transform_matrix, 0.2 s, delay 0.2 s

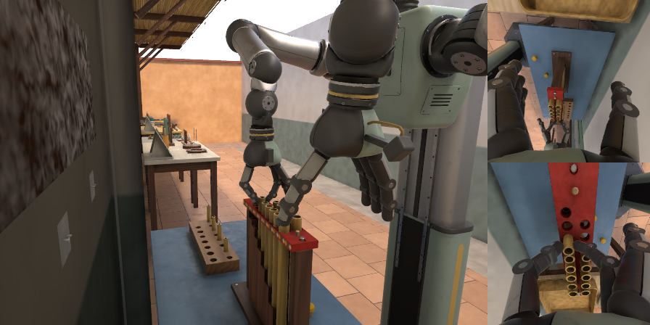R 446 7 323, -2 1 -100, -100 0 2, 12, tips 0 -17 145, 23 83 143, 0 13 146, -23 89 140. L 476 356 415, -1 -17 -99, 100 -1 -1, 126, tips 0 76 145, 23 -74 147, 0 -74 147, -23 -74 147. Base. Camera 728 721 567, -30 -93 -20, -95 31 0
right matrix: -0.003 -1.000 -0.017 0.446 -1.000 0.003 0.009 0.007 -0.009 0.017 -1.000 0.323; gripper: 0.012; thumb: 0.000 -0.017 0.145; index: 0.023 0.083 0.143; middle: 0.000 0.013 0.146; ring: -0.023 0.089 0.140
left matrix: 0.005 1.000 -0.013 0.476 0.986 -0.007 -0.168 0.356 -0.168 -0.012 -0.986 0.415; gripper: 0.126; thumb: 0.000 0.076 0.145; index: 0.023 -0.074 0.147; middle: 0.000 -0.074 0.147; ring: -0.023 -0.074 0.147
base: 0.000 0.000 0.000

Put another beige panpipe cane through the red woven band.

right matrix: -0.003 -1.000 -0.016 0.446 -1.000 0.002 0.009 0.007 -0.009 0.016 -1.000 0.314; gripper: 0.000; thumb: 0.000 -0.012 0.144; index: 0.023 0.082 0.143; middle: 0.000 0.007 0.143; ring: -0.023 0.092 0.139
left matrix: 0.005 1.000 -0.013 0.475 0.986 -0.007 -0.167 0.356 -0.167 -0.012 -0.986 0.415
